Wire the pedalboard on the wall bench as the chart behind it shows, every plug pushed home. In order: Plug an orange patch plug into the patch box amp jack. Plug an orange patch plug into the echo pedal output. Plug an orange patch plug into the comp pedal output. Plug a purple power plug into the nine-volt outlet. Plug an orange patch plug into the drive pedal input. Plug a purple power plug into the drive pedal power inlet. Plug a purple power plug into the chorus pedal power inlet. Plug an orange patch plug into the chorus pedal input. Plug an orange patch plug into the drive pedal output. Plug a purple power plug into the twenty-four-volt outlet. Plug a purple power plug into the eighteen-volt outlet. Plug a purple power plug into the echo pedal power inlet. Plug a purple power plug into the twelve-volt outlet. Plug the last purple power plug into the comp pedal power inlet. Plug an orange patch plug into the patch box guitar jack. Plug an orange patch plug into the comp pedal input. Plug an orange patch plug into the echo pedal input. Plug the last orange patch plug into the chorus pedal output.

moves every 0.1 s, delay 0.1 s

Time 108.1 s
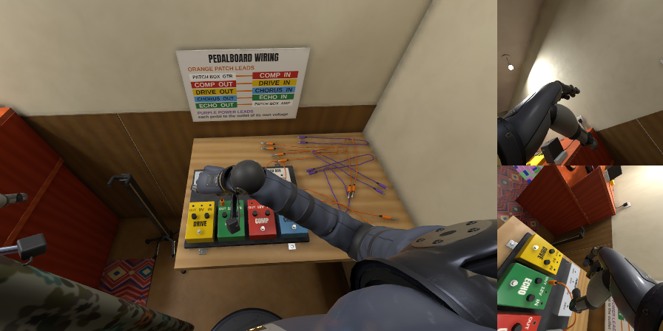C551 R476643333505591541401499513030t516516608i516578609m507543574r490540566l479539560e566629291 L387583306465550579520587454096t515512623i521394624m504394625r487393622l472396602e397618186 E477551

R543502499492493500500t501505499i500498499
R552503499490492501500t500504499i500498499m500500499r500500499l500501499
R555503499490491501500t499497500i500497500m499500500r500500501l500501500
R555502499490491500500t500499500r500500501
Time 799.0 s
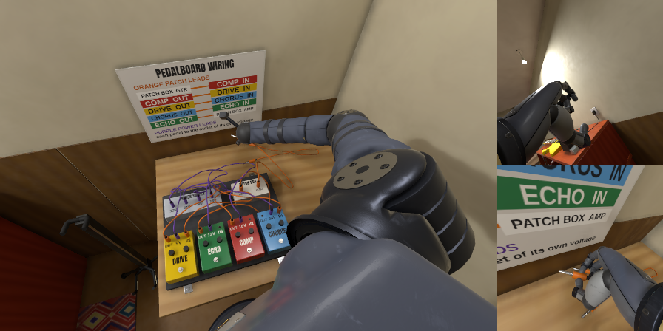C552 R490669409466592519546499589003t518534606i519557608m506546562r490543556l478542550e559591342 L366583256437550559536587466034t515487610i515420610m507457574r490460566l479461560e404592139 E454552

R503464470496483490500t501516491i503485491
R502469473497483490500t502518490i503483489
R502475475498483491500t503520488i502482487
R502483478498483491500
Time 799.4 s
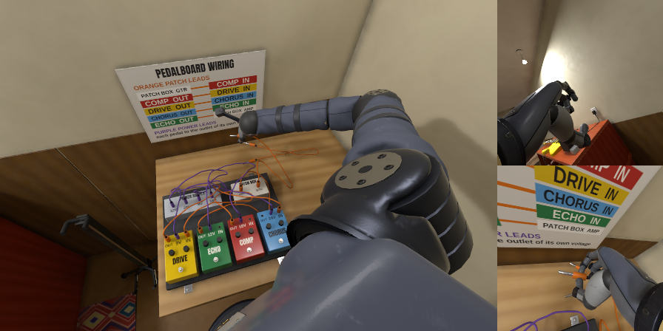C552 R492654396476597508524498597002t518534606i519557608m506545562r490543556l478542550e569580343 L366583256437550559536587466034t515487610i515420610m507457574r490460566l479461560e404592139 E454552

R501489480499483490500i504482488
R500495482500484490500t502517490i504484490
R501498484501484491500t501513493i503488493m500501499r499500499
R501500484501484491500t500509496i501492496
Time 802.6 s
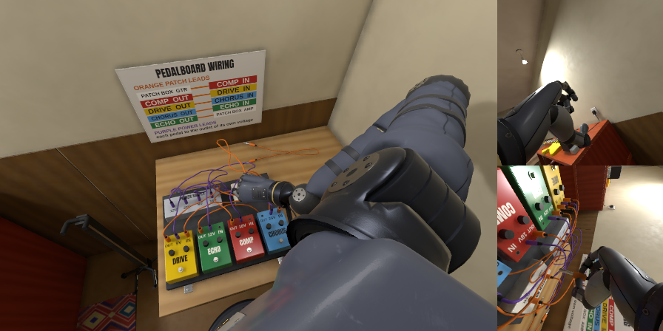C552 R498647336477560576403494475003t519534606i518557608m506546562r489543556l478542550e588567334 L366583256437550559536586466034t515487610i515420610m507457574r490460566l479461560e404592139 E454552

R502503484509484503500
R502509486509484503500
R501517488509484504500t500510495i501490494
R501527490508485504500t500509496e492520502
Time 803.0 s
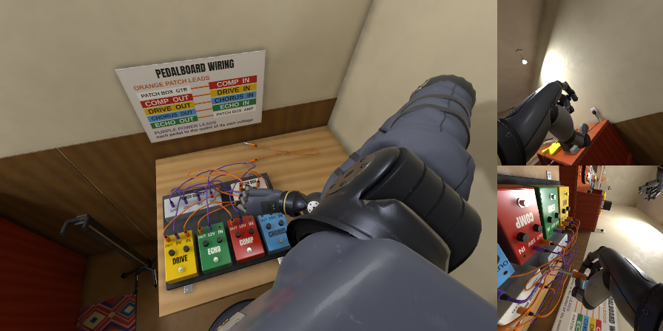C552 R498649329456548576412495452003t519534606i519557608m506546562r489543556l478542550e588569334 L366583256437550559536587466034t515487610i515420610m507457574r490460566l479461560e404592139 E454552

R501534492507486503500i502491495e488524504
R500532496505489503500
R500525499503494502500
R500513500
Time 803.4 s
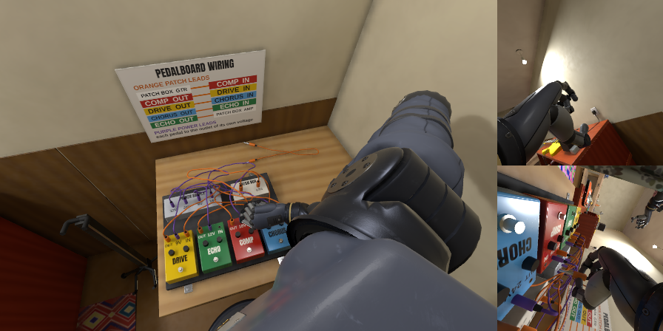C552 R498661326441539571422496437003t518534606i519557608m506546562r489543556l478542550e584577335 L366582256437550559536586465034t515487610i515420610m507457574r490460566l479461560e404592139 E454552

R500504500500499500500
hold
hold
hold
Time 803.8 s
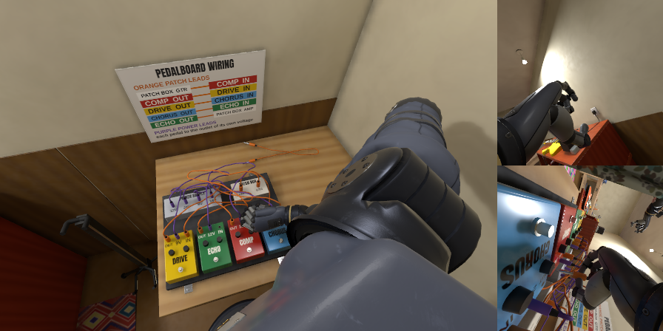C552 R498664326439538569424496435003t518534606i519557608m506546562r489543556l478542550e583579335 L366582256437550559536587466034t515487610i515420610m507457574r490460566l479461560e404592139 E454552

hold
R500503500
R500506499
R500505499
hold
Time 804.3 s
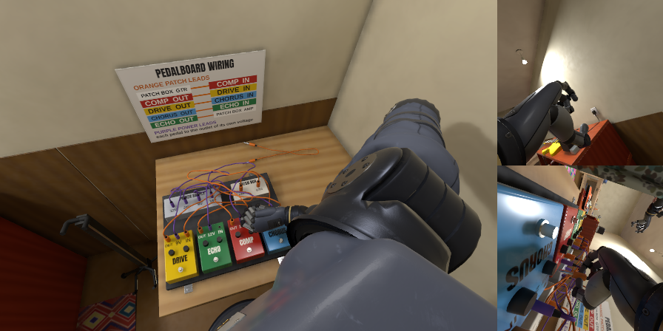C552 R498666326439538569424496435003t518534606i519557608m506546562r489543556l478542550e582581335 L366582256437550559536586466034t515487610i515420610m507457574r490460566l479461560e404592139 E454552

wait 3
R500500500
R500501500
R500502500
R500503499
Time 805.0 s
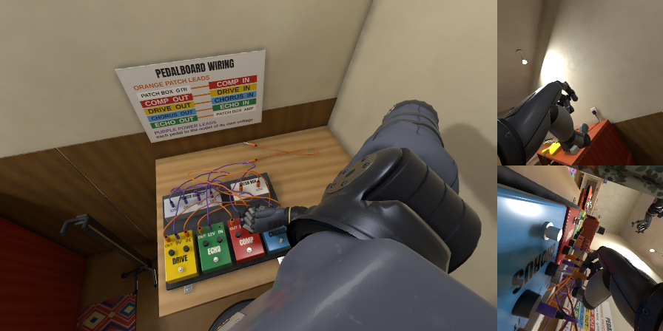C552 R498666326439538569424496435003t518534606i519557608m506546562r489543556l478542550e582581335 L366582256437550559536586466034t515487610i515420610m507457574r490460566l479461560e404592139 E454552

R500504499
R500504500
hold
hold
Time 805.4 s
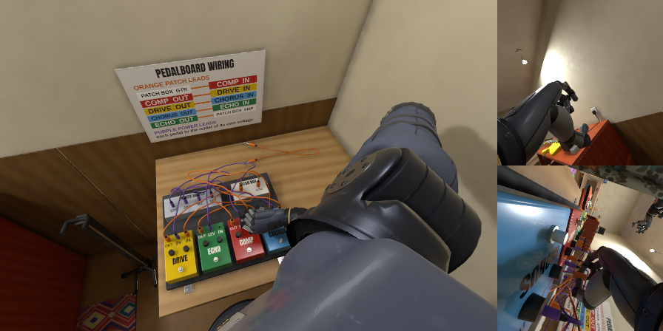C552 R498668326439538569424496435003t518534606i519557608m506546562r489543556l478542550e582582335 L366583256437550559536586466034t515487610i515420610m507457574r490460566l479461560e404592139 E454552

hold
R501500502
R501500503
R502502503
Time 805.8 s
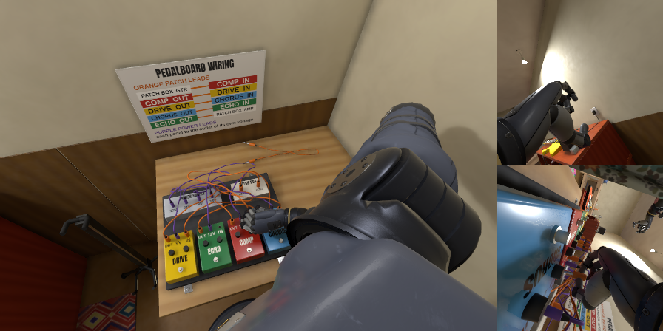C552 R498668326439538569424496435003t519534606i519557608m506546562r489543556l478542550e582582335 L366583256437550559536586466034t515487610i515420610m507457574r490460566l479461560e404592139 E454552

R502504502t501511494i502489493
R501505501t501513493i502487492
R501505500t500515492i502485491
R502506501t501517491i502484490
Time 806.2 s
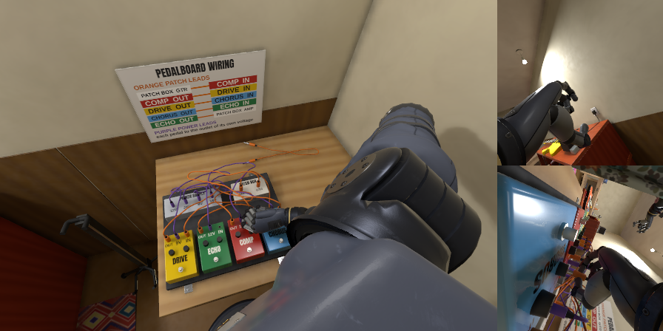C552 R498669327439538569424495435002t520534606i521557608m506546562r489543556l478542550e581583335 L366583256437550559536586466034t515487610i515420610m507457574r490460566l479461560e404592139 E454552

R502507501t501518489i502482488
R502508501t502519489
R502509501
R501508502
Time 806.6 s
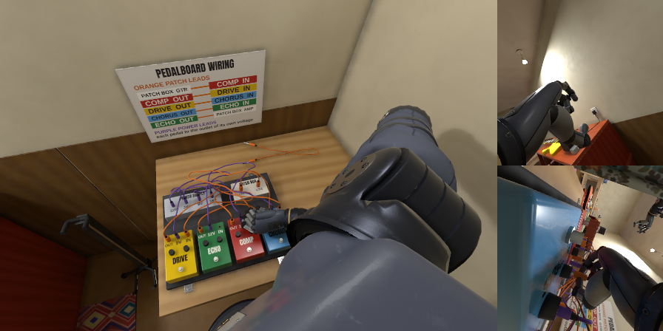C552 R499671327439538569424495435001t519535605i519557607m506546562r489543556l478542550e581584335 L366583256437550559536587466034t515487610i515420610m507457574r490460566l479461560e404592139 E454552

R501507502
R502509502
R502510502
R502511502
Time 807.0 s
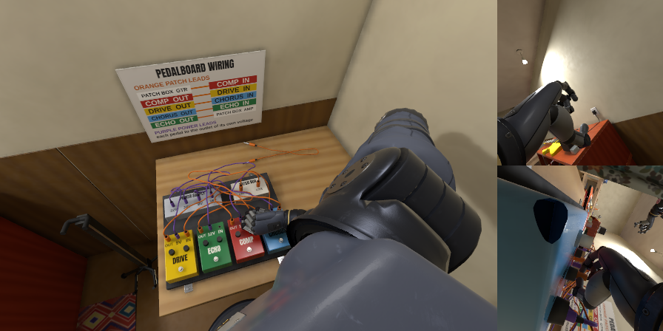C552 R498673327439538569424495435001t518535605i519557607m506546562r489543556l478542550e580586335 L366583256437550560536587466034t515487610i515420610m507457574r490460566l479461560e404592139 E454552

R502511502
R502509502
R502509502
hold
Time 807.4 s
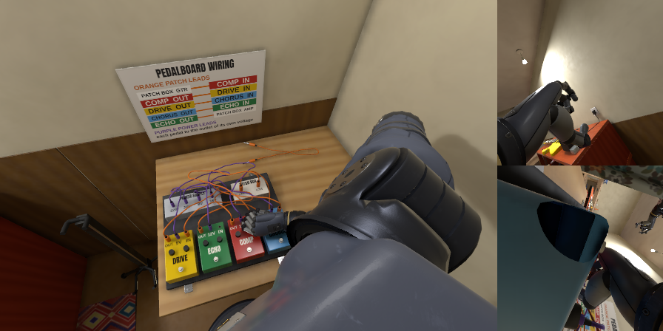C552 R499675327439538569424495435001t518535605i519557607m506546562r489543556l478542550e579588334 L366583256437550559537587466034t515487610i515420610m507457574r490460566l479461560e404592139 E454552

hold
hold
R502499502t503514493i503485491
R502493502t501505498i501494498
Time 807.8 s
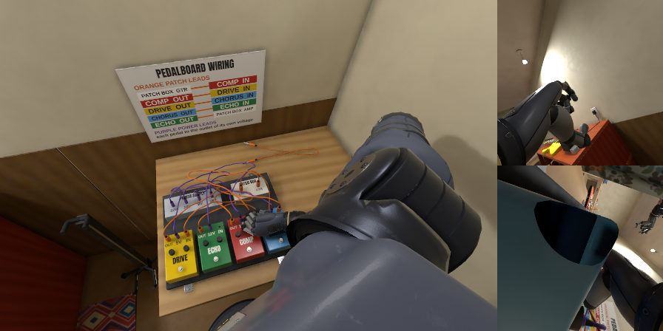C552 R498675327439538569424495435001t517535605i519557607m506546562r489543556l478542550e579588335 L366583256437550560536587466034t515487610i515420610m507457574r490460566l479461560e404592139 E454552

R501493503t499499500i500501500
Rt498498499i500501499
Rt498496499i500502499
R502498499t499495501i500502499
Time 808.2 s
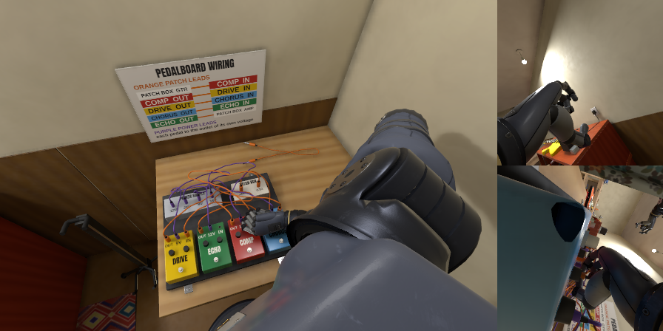C552 R499673327439538569424496435004t518534605i518560608m506546562r489543556l478542550e580586334 L366582256437550559536586465034t515487610i515420610m507457574r490460566l479461560e404592138 E454552

R506498494t499488501i498512499m500499505r500498503l501498502
R511495488t498483506i496523501m500499506r501497504l501498505
R512488486497500497500t499487503i497520502m500500506r500498506l501499504
R511481486493500494500t499491502i499509502m500500506r500499503l501499506
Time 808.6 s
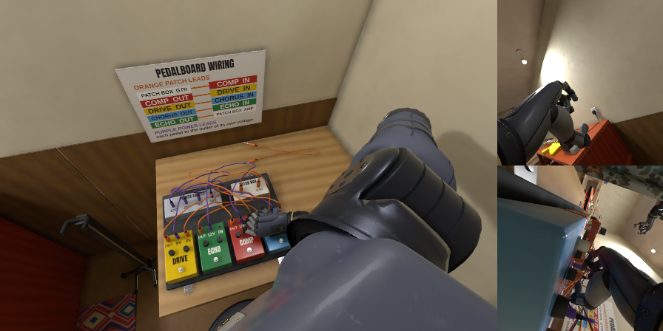C552 R502671323439539569424496435027t516519609i516577609m506545567r490541559l478540553e583583333 L366582256437550559536586465034t515487610i515420610m507457574r490460566l479461560e404592138 E454552

R508476490490500491500i500500501m500499505r500500502
R504474495488500490500m500499504r500500502l500499504
R501475498487500490500r500500502l500500502
R501476498487500489500m500500501r500500502
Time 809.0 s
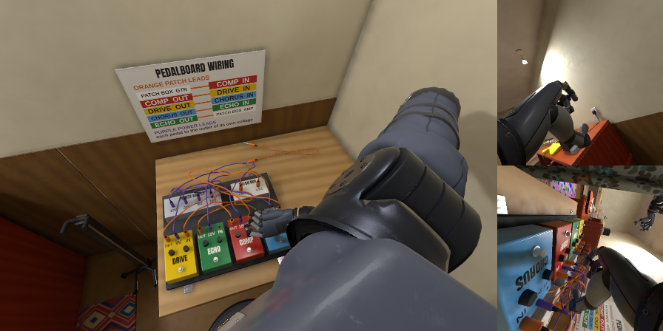C552 R505662320446557562423497436034t515513609i515581610m506544573r490540563l479539559e589567334 L366582256437550559536587466034t515487610i515420610m507457574r490460566l479461560e404592139 E454552

R501477499487500489500m500500501r500500502
R501478499487500489500r500500502
R500479500488500489500r500500502
R500480500488500490500
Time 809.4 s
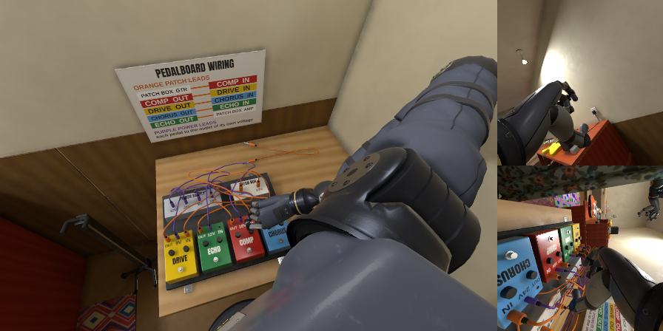C552 R506654319457574551422498437034t515513609i515581610m506544574r490540565l478539559e592556332 L366582256437550559536587466034t515487610i515420610m507457574r490460566l479461560e404592139 E454552

R500482500489501491500
R500483500490501491500
R500485499490500492500
R500487500491500494500
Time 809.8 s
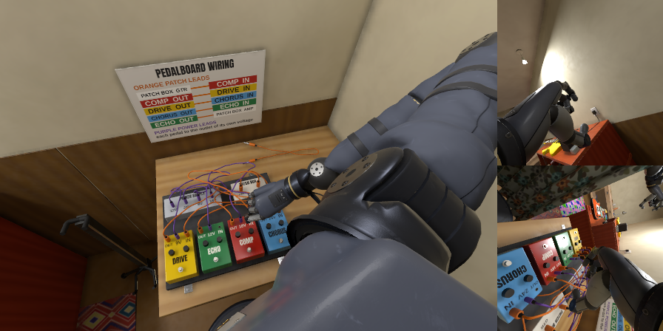C552 R507646318469587538422499438034t515513609i515581610m506544574r490540566l479539559e593546330 L366582256437550559536587466034t515487610i515420610m507457574r490460566l479461560e404592139 E454552

R498490500494500496500
hold
hold
hold
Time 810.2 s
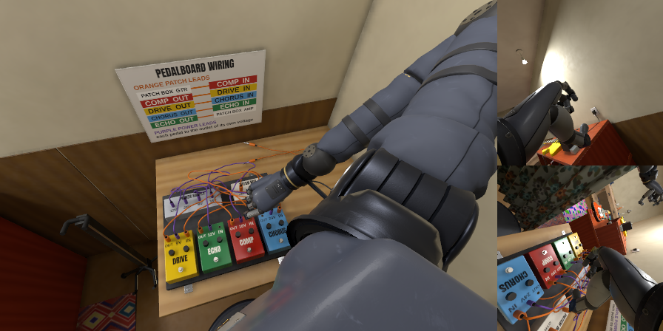C552 R507642317475592530422499438034t515513609i515581610m506544574r490540566l479539559e588538333 L366583256437550559537586466034t515487610i515420610m507457574r490460566l479461560e404592139 E454552

hold
hold
R500500506499505499500t501507497i501493497
R500500513497510498500t502512497i502488497
